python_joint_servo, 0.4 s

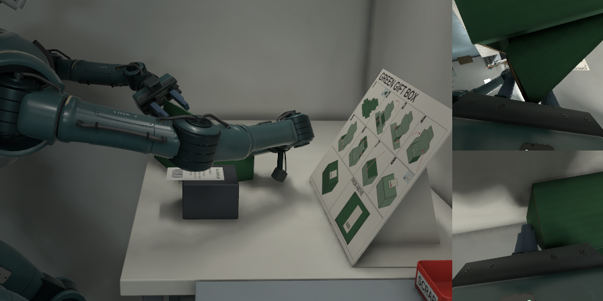R joints 76 23 -79 47 -40 75 -89, 586 -51 50, -14 88 -46, -99 -16 -1, 0. L joints 69 57 -75 113 -43 31 -90, 448 50 138, 15 -96 -25, 88 2 47, 44. Torso joints 251. Base. Camera -55 -1264 487, 42 86 -30, 90 -43 2
right.servo_j([1.322, 0.408, -1.384, 0.825, -0.695, 1.311, -1.547])
right.gripper.move(0.000)
left.servo_j([1.201, 0.999, -1.307, 1.967, -0.751, 0.545, -1.576])
left.gripper.move(0.044)
torso.move(0.251)
base.move(0.000, 0.000, 0.000)

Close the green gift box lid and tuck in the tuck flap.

right.servo_j([1.321, 0.409, -1.385, 0.830, -0.695, 1.308, -1.544])
left.servo_j([1.129, 1.012, -1.293, 1.997, -0.778, 0.498, -1.677])
left.gripper.move(0.041)
